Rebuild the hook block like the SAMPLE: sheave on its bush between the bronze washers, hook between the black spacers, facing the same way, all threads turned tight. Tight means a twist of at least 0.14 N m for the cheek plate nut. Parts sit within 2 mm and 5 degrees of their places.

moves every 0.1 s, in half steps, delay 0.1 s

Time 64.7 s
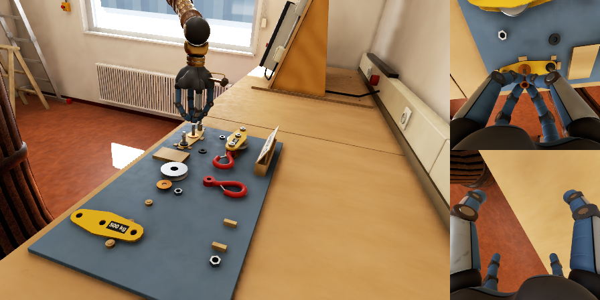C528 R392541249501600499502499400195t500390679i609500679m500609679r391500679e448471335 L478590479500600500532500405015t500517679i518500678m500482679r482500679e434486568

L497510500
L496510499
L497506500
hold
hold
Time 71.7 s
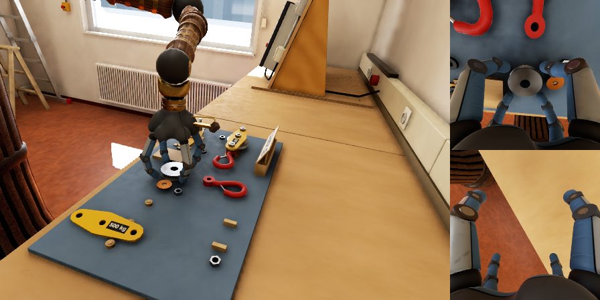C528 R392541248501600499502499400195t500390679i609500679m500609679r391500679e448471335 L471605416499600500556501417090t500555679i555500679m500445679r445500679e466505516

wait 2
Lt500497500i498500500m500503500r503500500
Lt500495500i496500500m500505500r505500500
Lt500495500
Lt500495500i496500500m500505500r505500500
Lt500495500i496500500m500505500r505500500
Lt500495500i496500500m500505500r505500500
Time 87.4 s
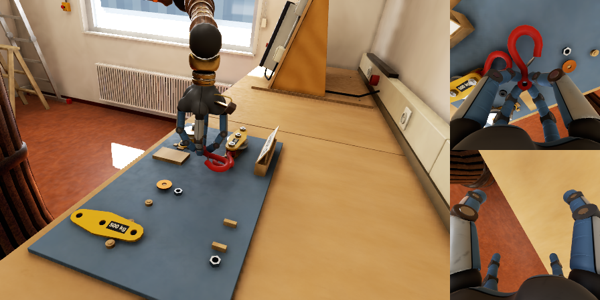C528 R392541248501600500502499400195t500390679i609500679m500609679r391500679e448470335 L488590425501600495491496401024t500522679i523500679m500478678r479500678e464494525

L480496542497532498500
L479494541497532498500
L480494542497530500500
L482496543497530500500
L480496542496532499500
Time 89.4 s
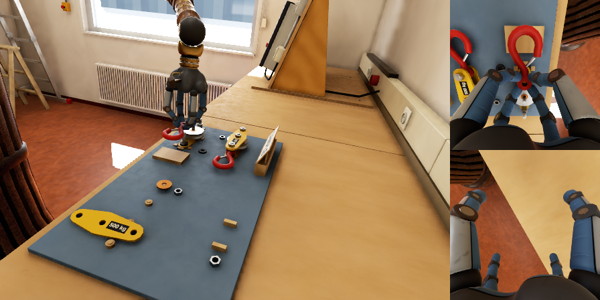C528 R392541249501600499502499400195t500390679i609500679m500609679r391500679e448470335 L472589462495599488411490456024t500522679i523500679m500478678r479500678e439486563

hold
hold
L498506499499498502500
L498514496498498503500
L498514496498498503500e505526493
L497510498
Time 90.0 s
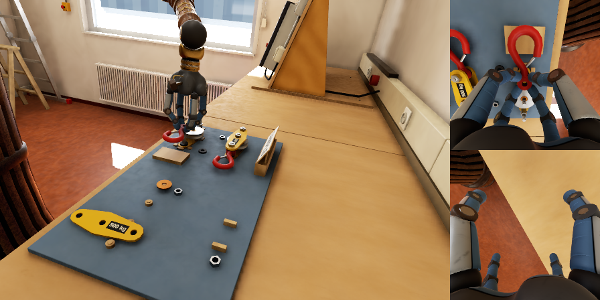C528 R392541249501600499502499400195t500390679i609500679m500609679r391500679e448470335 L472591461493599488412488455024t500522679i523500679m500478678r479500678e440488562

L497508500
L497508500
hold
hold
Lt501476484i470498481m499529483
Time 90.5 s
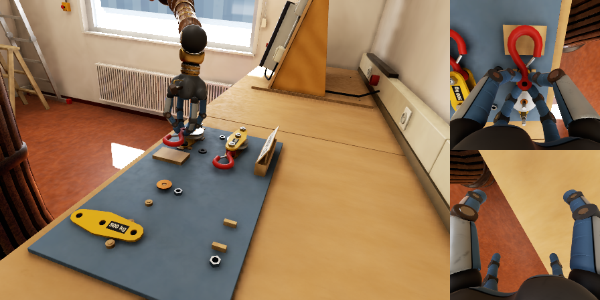C528 R392540249501600499502499400195t500390679i609500679m500609679r391500679e448471335 L472594461493599488412488454024t500522679i523500679m500478678r479500678e440491562

hold
hold
hold
hold
L497496498
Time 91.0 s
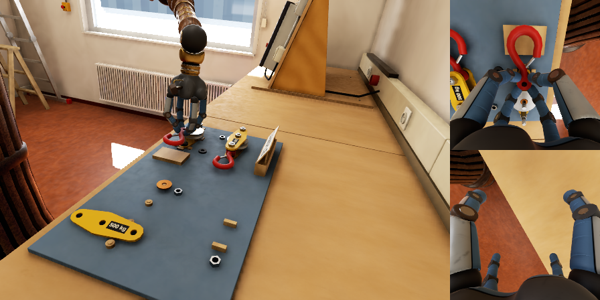C528 R392541249501600499502499400195t500390679i609500679m500609679r391500679e448471335 L472594461493599488412488454024t500521678i523499679m500477679r479499678e440491562

hold
hold
L498510499
L498524499
L497532500
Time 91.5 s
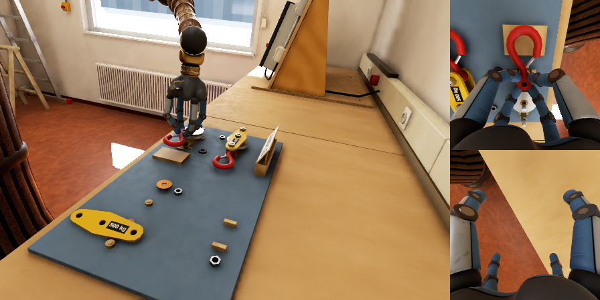C528 R392540249501600499502499400195t500390679i609500679m500609679r391500679e448471335 L472596461493599488412488454024t500521678i523498679m500477679r479499678e441491562

L497532500
L498524499
L498516499t501477486i471500481m500530482r528500483
hold
hold
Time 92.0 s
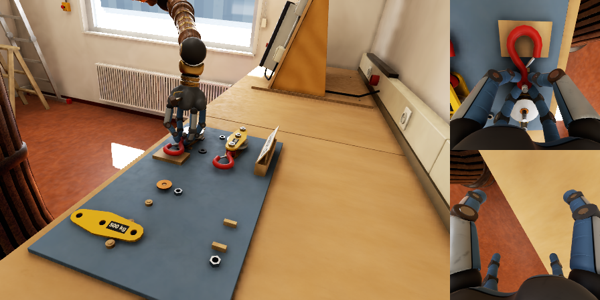C528 R392540249501600499502499400195t500390679i609500679m500609679r391500679e448471335 L472603461493599488412488454024t500521678i523499679m500477679r479499678e441496561

hold
hold
L498500499497502500500
L498500499497504500500
L498498499500504500500
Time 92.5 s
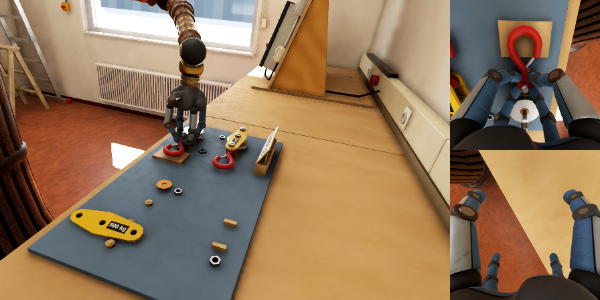C528 R392541249501600499502499400195t500390679i609500679m500609679r391500679e448471335 L472603461493599488411488455024t500521678i523499678m500477679r479500678e441496561

L498500499500504500500
hold
Lt501476485i471500482m501530482r528499483
hold
hold
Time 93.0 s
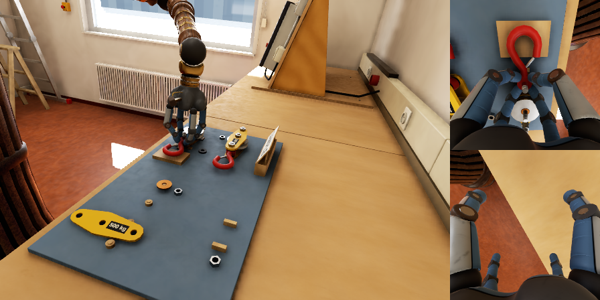C528 R392541249501600499502499400195t500390679i609500679m500609679r391500679e448471335 L472603461493599489410489457024t500521678i523499678m500477679r479500678e441496560

hold
Lt500487493i485500492m500516492r515499493
Lt500499500i499500500m500501500r501500500
Lt500501500i501500500m500499500r499500500
Lt500501500i501500500m500498500r499500500
L497502500t500501499i502500499m500498499r499500499
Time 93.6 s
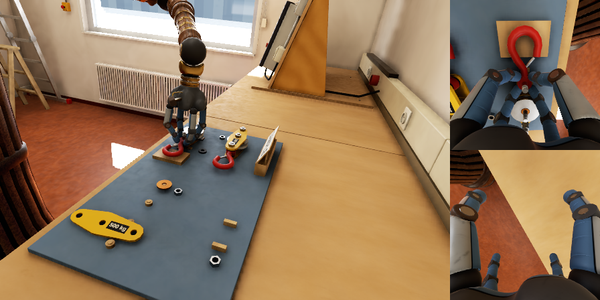C528 R392541249501600499502499400195t500390679i609500679m500609679r391500679e448471335 L472603461493599488410489457028t500523679i525499679m500476679r477500679e441496560

L497500500500500500500t500502499i503500499m500498499r498500499
Lt500509499i509500499m500491499r490500499
Lt500515500i513500500m500486500r482500499
Lt500518501i517500501m500483501r481500501
Lt500518501i519500501m500482501r481500501
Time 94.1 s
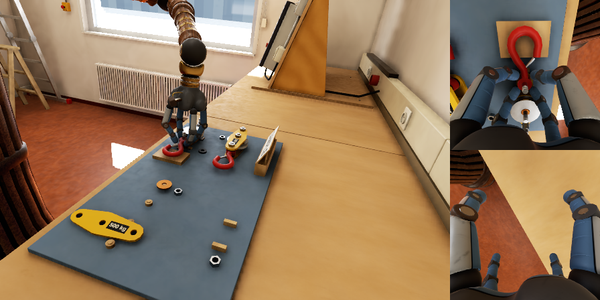C528 R392541249501600499502499400195t500390679i609500679m500609679r391500679e448471335 L472603461493599488410488457044t500532678i532499678m500469678r469500678e441496560

Lt500518500i519500500m500482500r482500501
Lt500518500i519500500m500481500r482500500
Lt500518500i519501500m500481500r481500500
Lt500518500i519501500m500480500r481500500
Lt500518500i519500500m500481500r481500500
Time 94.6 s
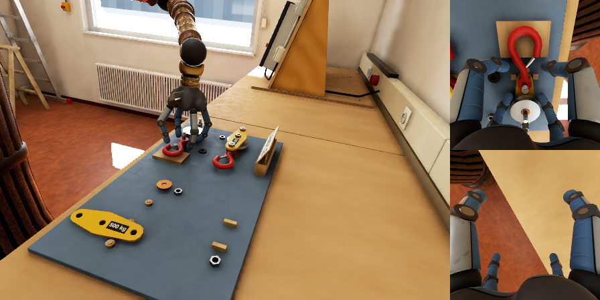C528 R392541249501600499502499400195t500390679i609500679m500609679r391500679e448471335 L472603461493599488410488457099t500560679i559500679m500442679r441500679e441496560

Lt500518500i519500500m500481500r481500500
Lt500518500i519500500m500481500r481500500
Lt500517500i519500500m500481500r481500500
Lt500514500i519500500m500481500r481500500
Lt500515500i519500499m500481499r482500499
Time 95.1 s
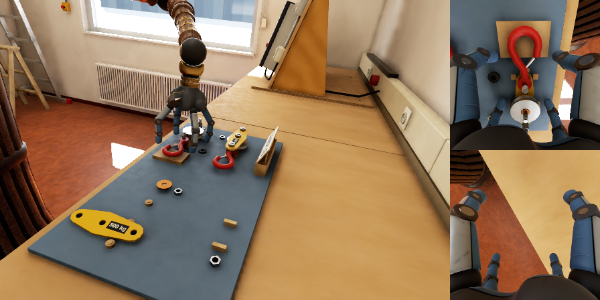C528 R392541249501600499502499400195t500390679i609500679m500609679r391500679e448471335 L472603461493599488410488457155t500588679i588500679m500413679r413500679e441496560

Lt500515500i516500499m500483499r483500499
hold
Lt500506500i505500500
Lt500505499
Lt500502500
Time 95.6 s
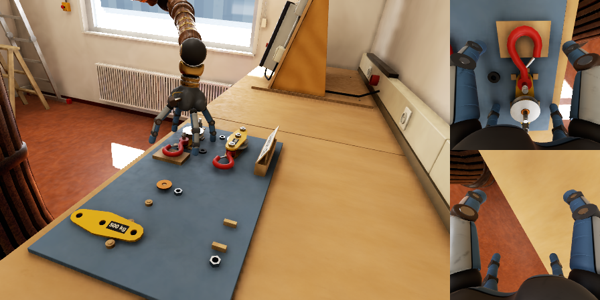C528 R392541249501600499502499400195t500390679i609500679m500609679r391500679e448471335 L472603461493599488410488457195t500608679i610500678m500390678r390500678e441496560

hold
Lt500499500
hold
L497492500
L497476500
L499456502
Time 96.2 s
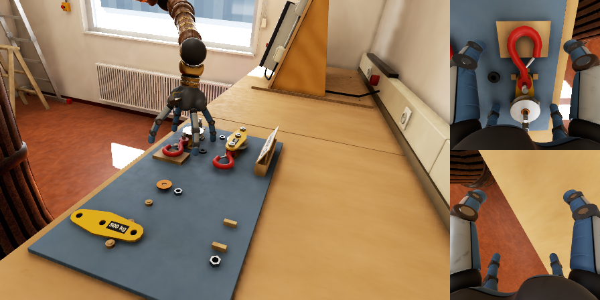C528 R392541249501600499502499400195t500390679i609500679m500609679r391500679e448471335 L472602461493599488410488457195t500610679i610500679m500390678r390500678e441496560

L500436500
L519430504503500500500
L554444513504500498500
L582470519507500497500
L596494523508500496500
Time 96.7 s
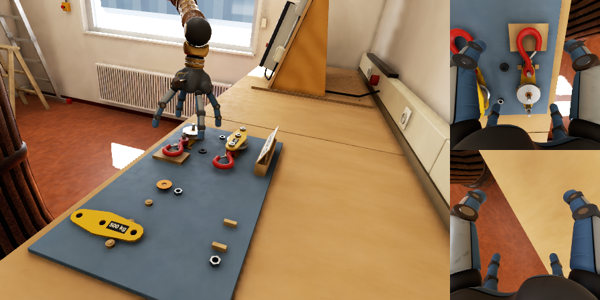C528 R392540249501600499502499400195t500390679i609500679m500609679r391500679e448471335 L478587462494599490410490457195t500610679i610500679m500390678r390500678e442485561

L602508522509500494500
L602512525509500494500
L590520522509500494500
L571536518507500493500
L545544512
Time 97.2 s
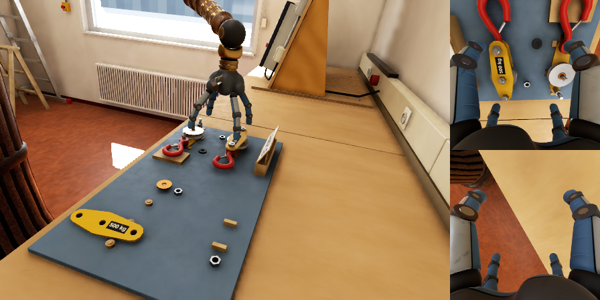C528 R392541249501600499502499400195t500390679i609500679m500609679r391500679e448471335 L505589469497600497410496457195t500610679i610500679m500390678r390500678e449485551

L520542507502500497500
L503530502e505528489
Re502504504
hold
hold
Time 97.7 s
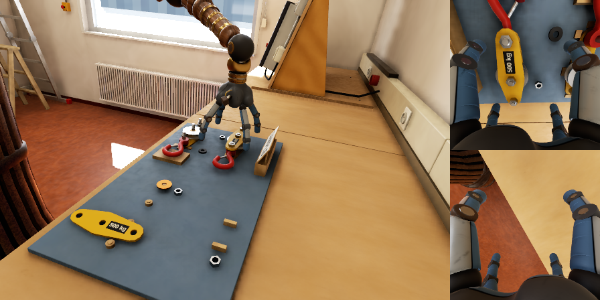C528 R392540249501600499502499400195t500390679i609500679m500609679r391500679e448470335 L512598470499600500410499456195t500610679i610500679m500390678r390500678e452491548

L500496500
L499510502
L500524500
L501530498
L501528496
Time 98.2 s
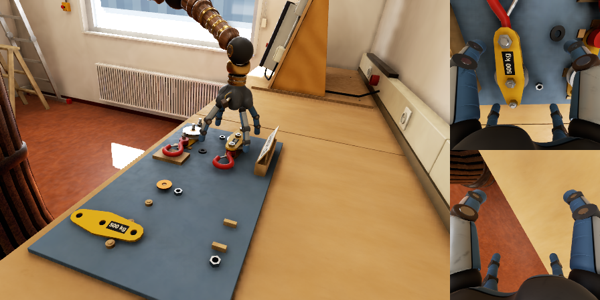C528 R392541249501600499502499400195t500390679i609500679m500609679r391500679e448471335 L512601470499600500410499456195t500610679i610500679m500390678r390500678e452493548

L500518490
L500506483
L502498480
L503498478
L501498484
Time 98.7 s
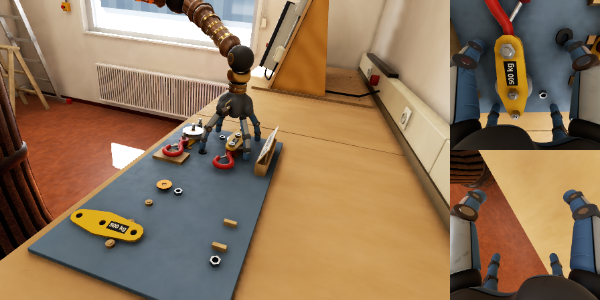C528 R392541249501600499502499400195t500390679i609500679m500609679r391500679e448471335 L513605467499600500410499457195t500610679i610500679m500390678r390500678e454496544

L499498492
hold
hold
hold
L499482502t500494500i494500500m500507500r507500500
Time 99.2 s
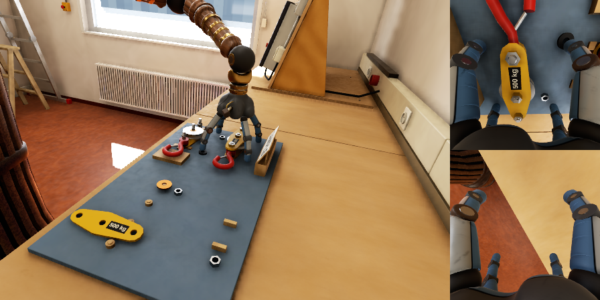C528 R392541249501600499502499400195t500390679i609500679m500609679r391500679e448471335 L514605465499600500410499456195t500610679i610500679m500390678r390500678e455496543

L497462500t500488500i488500500m500512500r512500500
L488444496t500488500i488500500m500513500r513500500
L475436494t500491500i489500500m500512500r512500500
L446446489501500498500t500494500i489500500m500512500r512500500
L422466482t500495500i488500500m500513500r512500500
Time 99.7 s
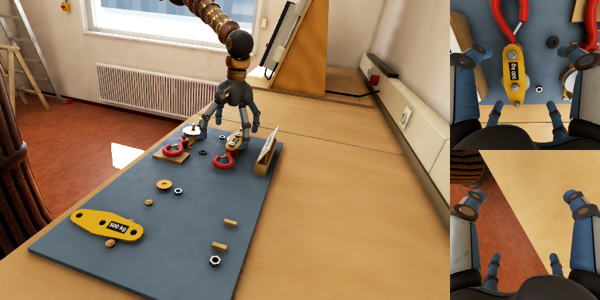C528 R392541249501600499502499400195t500390679i609500679m500609679r391500679e448471335 L510593464500600500410500456170t500596679i595500679m500406679r406500679e454490545

L421486481t500495500i489500500m500512500r512500500
L434502483t500493500i488500500m500512500r512500500
L459514489t500492500i488500500m500513500r512500500
L482522495t500491500i488500500m500512500r512500500
L493516500t500491500i488500500m500512500r512500500
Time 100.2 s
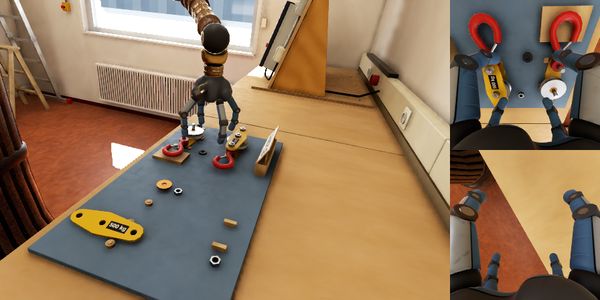C528 R392541249501600499502499400195t500390679i609500679m500609679r391500679e448471335 L494592459501600500410501456141t500586679i577500679m500425679r424500679e451486548

Lt500491500i488500500m500512500r512500500
Lt500490500i488500500m500512500r512500500
Lt500490500i488500500m500512500r512500500
Lt500490500i488500500m500512500r512500500
Lt500488500i488500500m500512500r512500500
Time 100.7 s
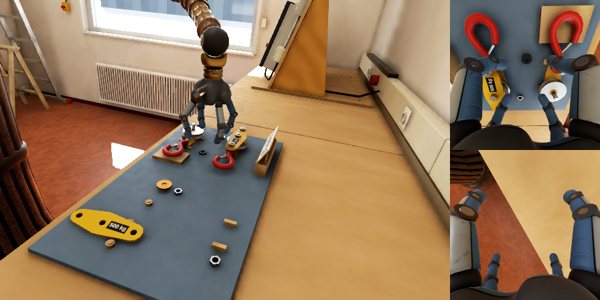C528 R392541249501600499502499400195t500390679i609500679m500609679r391500679e448471335 L493594459500600500410500457109t500571679i560500679m500442679r441500679e451487548

Lt500488500i488500500m500512500r512500500
Lt500488500i488500500m500512500r512500500
Lt500488500i488500500m500512500r512500500
Lt500488500i487500500m500512500r512500500
Lt500488500i487500500m500512500r512500500
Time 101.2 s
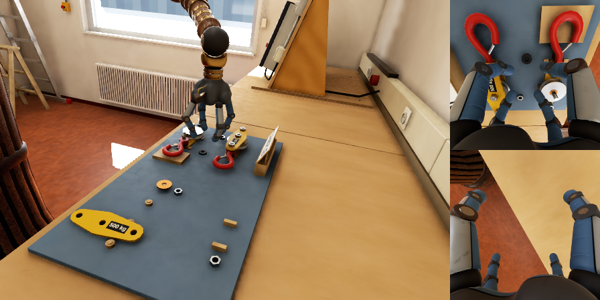C528 R392541249501600499502499400195t500390679i609500679m500609679r391500679e448471335 L493594459500600500410500457074t500553679i543500679m500459679r458500679e451487548

Lt500487500i489500500m500505500r510500500
Lt500487500i494500500m500505500r505500500
Lt500487500i496500500m500504500r504500500
Lt500497499i493500498m500507498r506500498
Lt500499500i499500500m500501500r501500500
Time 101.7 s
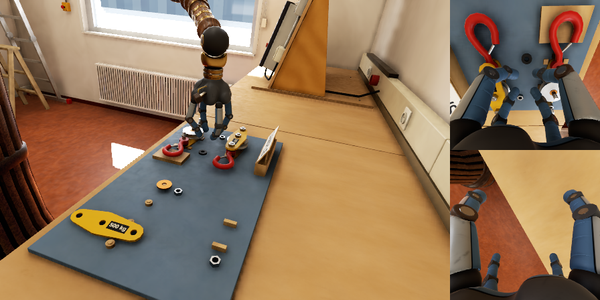C528 R392541249501600499502499400195t500390679i609500679m500609679r391500679e448471335 L493594459500600500410500457044t500533679i531500679m500469679r469500679e451487548

Lt500498499i498500499m500502499r502500499
Lt500490497i491500496m500509496r509500496
Lt500497500i501500500m500499500r499500500
Lt500499500i497500499m500503499r503500499
Lt500502502i506500503m500494503r494500503
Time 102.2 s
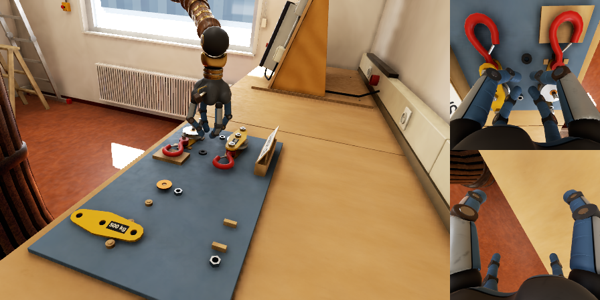C528 R392541249501600499502499400195t500390679i609500679m500609679r391500679e448471335 L493594459500600500410500457036t500529678i526500677m500474677r474500677e451487548

L499504502t500501501i504500502
L499522502i504500501
L498538499
L498542499
L498540499
L500530497
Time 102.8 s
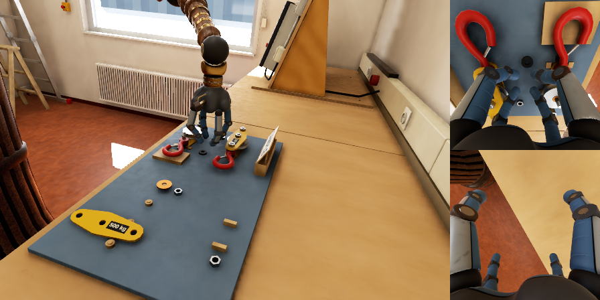C528 R392541249501600499502499400195t500390679i609500679m500609679r391500679e448471335 L494601459500600500410500457040t500530679i530500679m500470679r470500679e452491547

L500518493
L502508487
L504502483
hold
L500498497
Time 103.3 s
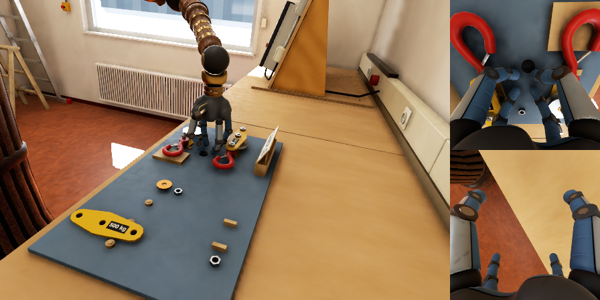C528 R392541249501600499502499400195t500390679i609500679m500609679r391500679e448471335 L495606456500600500410500456040t500530679i530500679m500470679r470500679e454495544

hold
hold
L498484503
L497466500
L497446500
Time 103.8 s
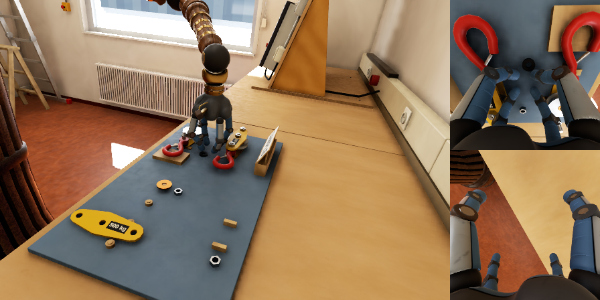C528 R392541249501600499502499400195t500390679i609500679m500609679r391500679e448471335 L495603456500600500410500457040t500530679i530500679m500470679r470500679e454494544

L499436502
L499444502
L497460500
L497478500500500500500
hold
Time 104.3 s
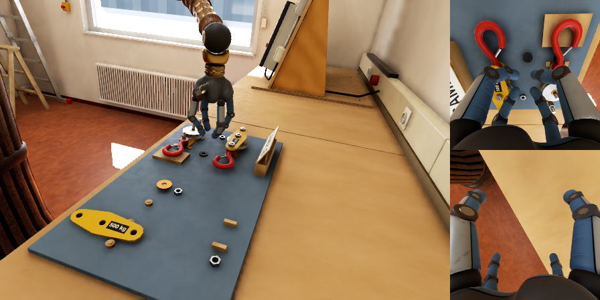C528 R392541249501600499502499400195t500390679i609500679m500609679r391500679e448471335 L495590456500600500410500457040t500530679i530500679m500470679r470500679e453485546

hold
hold
Lt500504501i506500502m500496501r494500502
Lt500523507i525500507m500477506r467500507
Lt500545507i573500503m500449506r422500501
Lt500564501i598500486m500435501r400500483
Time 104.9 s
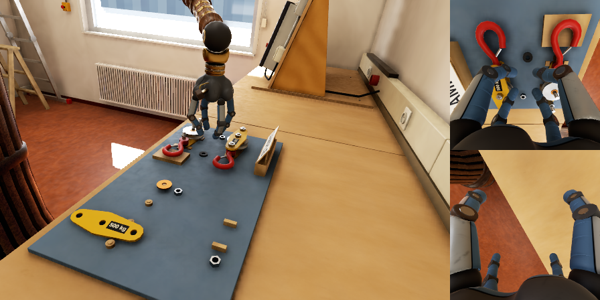C528 R392541249501600499502499400195t500390679i609500679m500609679r391500679e448471335 L495590456500600500410500457064t500542683i543500683m500459683r454500684e453485546

Lt500556494i590500472m500440494r424500479
Lt500537493r459500480
Lt500517495i522500485r484500489
Li509500493r487500489
Lr490500492
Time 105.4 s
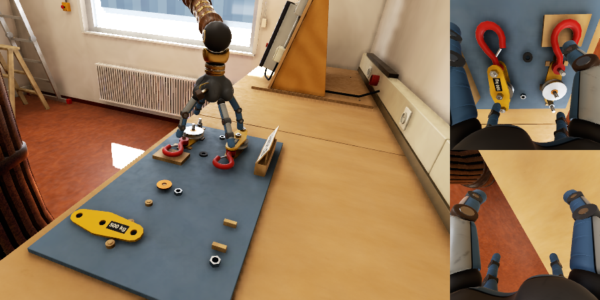C528 R392541249501600499502499400195t500390679i609500679m500609679r391500679e448471335 L495590456500600500410500457195t500609679i643500660m500391679r363500665e453485546

hold
Lt500495500m500502500
L497500498500494500500t500487500m500508500
L496504495500486500500t500487500m500512500
L493508493500476500500t500490500m500511500
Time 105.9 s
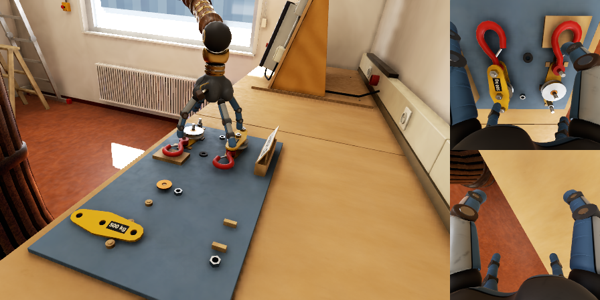C528 R392541249501600499502499400195t500390679i609500679m500609679r391500679e448471335 L495590456500600500411500453186t500601679i646500658m500396679r354500657e453485546

L491512489500470500500t500494500m500511500
L489514488500466500500t500496500m500511500
L489514488500464500500t500496500m500511500
L490514486498462499500t500494500m500511500
L490514486498462499500t500493500m500511500e506528487
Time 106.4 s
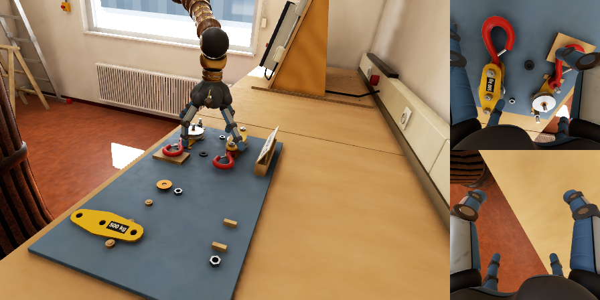C528 R392541249501600499502499400195t500390679i609500679m500609679r391500679e448471335 L493594452500600500430500428159t500591679i646500658m500413679r354500658e455488543

L488512486500464500500t500492500m500511500
L488514486500464500500t500492500m500511500
L491512489501466498500t500492500m500512500
L492510490501470498500t500492500m500512500
L491508491500478500500t500492500m500512500
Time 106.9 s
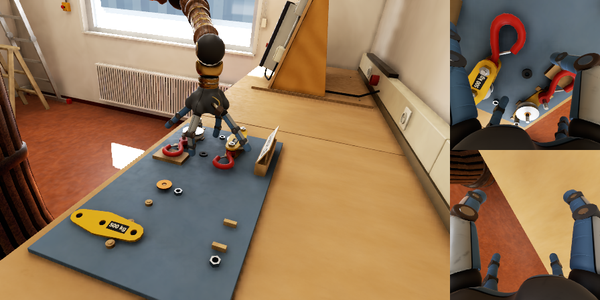C528 R392541249501600499502499400195t500390679i609500679m500609679r391500679e448471335 L491598448500600500459501409130t500579679i646500658m500429679r354500658e456493541

L493506495500486500500t500492500m500512500
L497502498500494500500t500492500m500512500
Lt500489500m500512500
Lt500488500m500513500
Lt500488500m500513495
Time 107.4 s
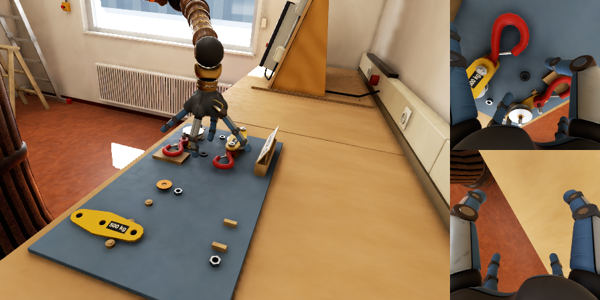C528 R392541249501600499502499400195t500390679i609500679m500609679r391500679e448471335 L490599447500600501468501405099t500565679i646500658m500447679r354500658e457494540

Lt500488500m500513490
Lt500488500m500511488
Lt500487497m500512488
Lt500487492m500510493
Lt500488488m500504496
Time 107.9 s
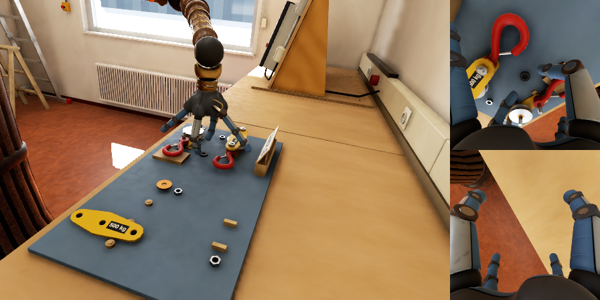C528 R392541249501600499502499400195t500390679i609500679m500609679r391500679e448471335 L490599447500600501468501405060t500546678i646500658m500466665r354500658e457494540

Lt500489487m500503498
Lt500489491m500502499
Lt500494499i499500501m500506497r501500501
Lt500506505i500500499m500501500r500501500
Lt500504501r500501500
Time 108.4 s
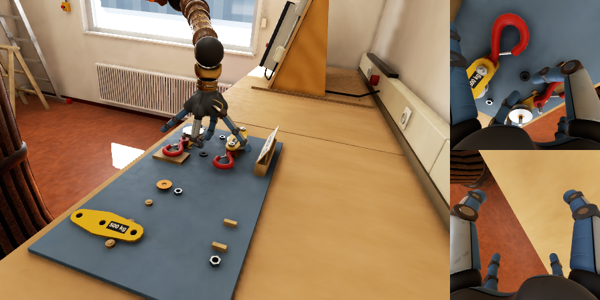C528 R392541249501600499502499400195t500390679i609500679m500609679r391500679e448471335 L490599447500600501468501405038t500530665i646500658m500473662r354500658e457494540

Lt500499497i501500499r500500499
Lt500494495
hold
Lt500497499r495500496
Lr495500496
